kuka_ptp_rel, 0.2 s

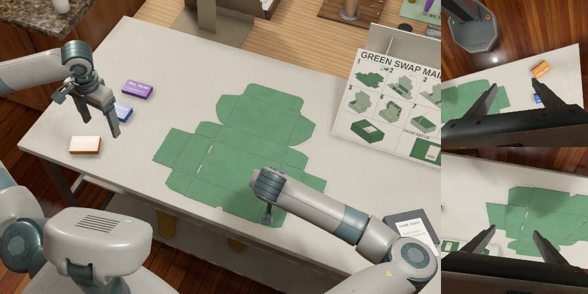R joints 81 31 -88 123 50 -88 83, 611 -76 114, 53 7 -85, -14 99 0, 105. L joints 120 75 -107 120 102 -96 46, 461 430 232, 0 0 -100, -1 100 0, 96. Torso joints 670. Base. Camera -70 -306 1299, 49 31 -82, 52 -85 -1

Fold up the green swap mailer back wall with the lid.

R: PTP_REL {A1 -1.08, A2 -0.01, A3 -0.81, A4 -0.06, A5 -1.59, A6 0.47, A7 0.35}
R: GRIP(84.2)
L: PTP_REL {A1 -5.31, A2 -5.26, A3 -1.04, A4 -5.15, A5 -3.27, A6 6.02, A7 1.07}
L: GRIP(67.1)
